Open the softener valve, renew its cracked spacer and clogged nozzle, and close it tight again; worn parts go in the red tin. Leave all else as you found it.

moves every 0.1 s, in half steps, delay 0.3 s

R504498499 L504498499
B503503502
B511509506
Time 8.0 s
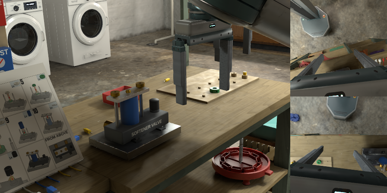C519 R568581573500600500421500438128e650524595 L530577467500600500421500438128e527507383

B522518512
R494502501 L494502501 B533527518
B541534522
B546538525
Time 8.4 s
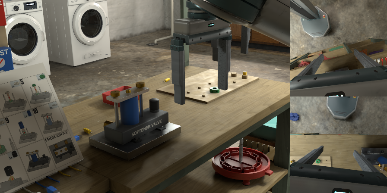C519 R564580572500600500422500437128e646524595 L527576466500600500422500437128e526508382

B548541527
B547540527
B544537525
B538532522
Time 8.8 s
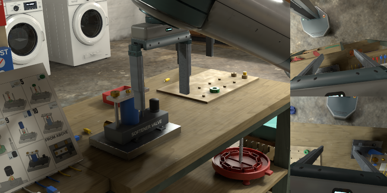C519 R533581570501600500426500432128e618524597 L503577462501600500426500432128e510507378

B530525517
B519516511
B508507505
L510494500
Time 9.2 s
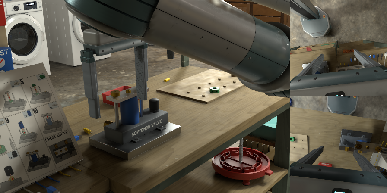C519 R503581565501600500431501427128e584524598 L480577454501600500431501427128e493508371

hold
hold
hold
hold
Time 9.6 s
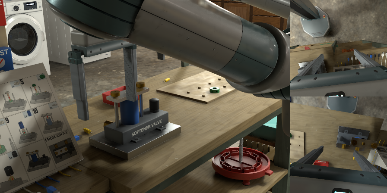C519 R498581563500600500432500426128e575524598 L477576453500600500432500426128e488507368

hold
hold
hold
hold
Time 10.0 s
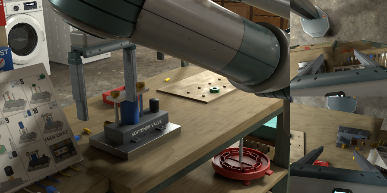C519 R497581563501600500432500426128e575524597 L476577453501600500432501426128e488508369

hold
hold
R519498510500510500500
R539494520500522500500
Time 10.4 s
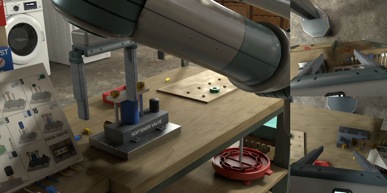C519 R498581563500600500432500426128e575524598 L477577453500600500432500426128e488507369

R570492538500540500500
R594490550500556500500
R613490560500568500500
R622490566500574500500
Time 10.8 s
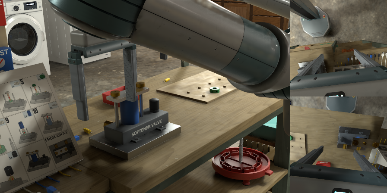C519 R500581565500600500428500431128e576524599 L477577453501600500432501426128e488508369

R626490567500576500500e620486563
R628490567500576500460e625488558
R628490567498576500460e629488551
R628490567498576500460
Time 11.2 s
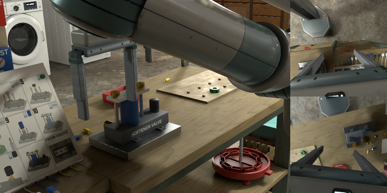C519 R517580574500600500408500460128e591522609 L477577453501600500432501426128e488508369

R627490569498578500467
R628490567498578498500
R627490569500578498500
R627490569500576498500e633502519
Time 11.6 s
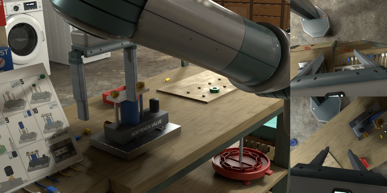C519 R536578584499600500400499500065e611520617 L477577453501600500432501426128e488508368

R626492567500574498500e634504513
R619492561500570500500
R595504548500558500500
R567512535500540500500
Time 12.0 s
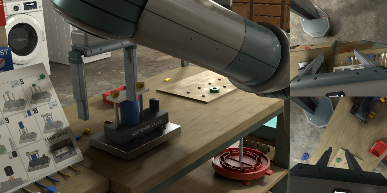C519 R555577595500600500409499541056e633520622 L477577453501600500432501426128e488508368

R537514519500522498500
hold
R508504501500504498500
R504500499
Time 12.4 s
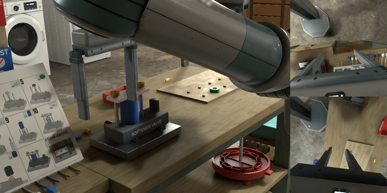C519 R570577602499600500425499566056e651522623 L477576453500600500432500426128e488508368

hold
hold
hold
hold
R502498498
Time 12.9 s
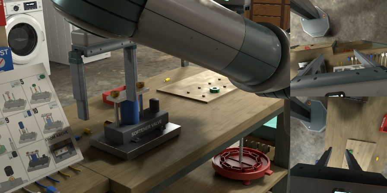C519 R571578603500600500427500568056e653523623 L477577453500600500432500426128e488508369

hold
R504496499
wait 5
L500498498
L501498496502498500500
L499498494502498498500
L498498491504496499500e502512488
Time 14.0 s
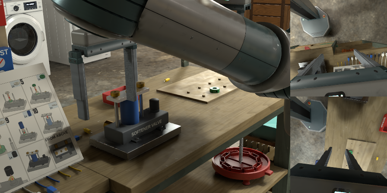C519 R571578603500600500427500568056e653523623 L477577453500600500432500426128e488508369

L496500489505496497500e505512485
L494500489507496497500e506518481
L492502488509496496500e506524479
L490502488509494496500e507528475
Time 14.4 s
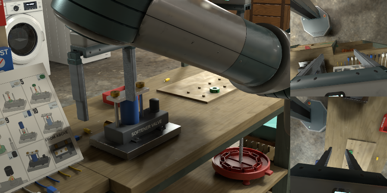C519 R571578603500600500427500568056e653523623 L476577452501600501433502426128e488509367

L490504486509494496500e505536474
L490504486511494494500e505542474
L490506488511496494500e503546474
L490508490514496492500e505546474
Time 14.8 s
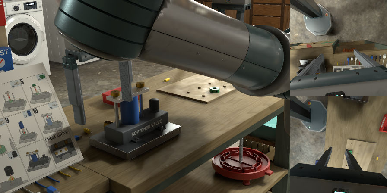C519 R571578603500600500427500568056e653523623 L475577450503600506435507424128e489513364

L491510492514496492500e500554478
L491514494514498490500e497558481
L492514499516498491500e497562481
L491516504516500491500
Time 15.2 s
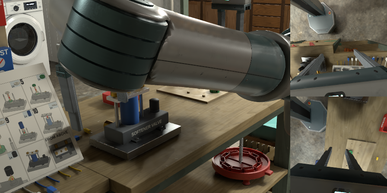C519 R571578603500600500427500568056e653523623 L473578449507599513438515423128e490521359

L494518509516502491500
L495520515516504489500
L496520522516506489500e481576503
L497520528518508489500e476578510
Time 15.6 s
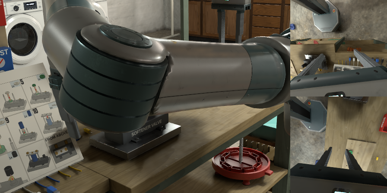C519 R571578603500600500427500568056e653523623 L471581449512597522439524424128e490531356

L498518534518510489500
L498516540518512489500e466582528
Re498498500 L501516549516514489500e460580539
L504514556516516491500e457578547
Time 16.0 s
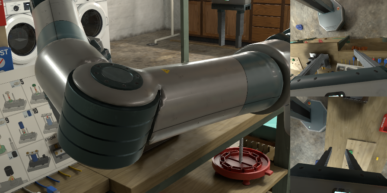C519 R571578603500600500427500568056e653523623 L470584453519593530439535429128e488542356

L504510564514518492500e450570558
L507504571513522494500e449562564
L508500575513522494500e448550572
L512496578511524496500e447540577
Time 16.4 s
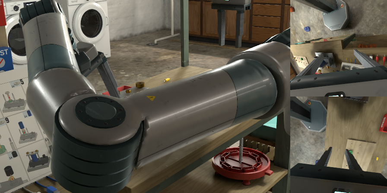C519 R571578603500600500427500568056e653523623 L470587460527589536436545437128e483553360

L513494580511526498500e448532580
L513488580508526500500e447518588
L515484580506528501500e449508588
L518480579506526503500e453498589
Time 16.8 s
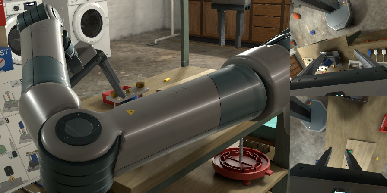C519 R571578603500600500427500568056e653523623 L471587471534586538431551449128e475561370

L520476577503528507500e455490589
L520474575502526509500e456478593
L519474573500526510500e460472592
L519474573498526510500e462464593
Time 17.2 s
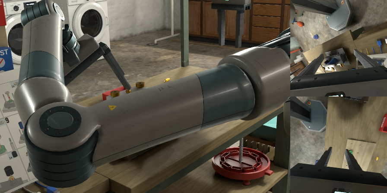C519 R571578603500600500427500568056e653523623 L473585484540585536424552461128e467563383

L517474570496524511500e468458594
R502500498 L516478568493522515500e470452594
L512478565492520519500e474448595
Re496498499 L510484563490518521500e480444594
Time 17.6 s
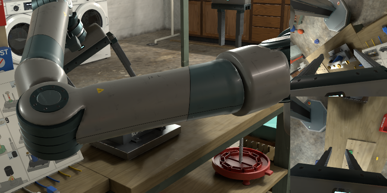C519 R571578603500600500427500568056e653522623 L476581495540587530417548473128e461560397

L507484562488516522500e484442595
L503488562485514524500e488440593
L499490557485512526500e493440590
L496492554485510528500e498440587
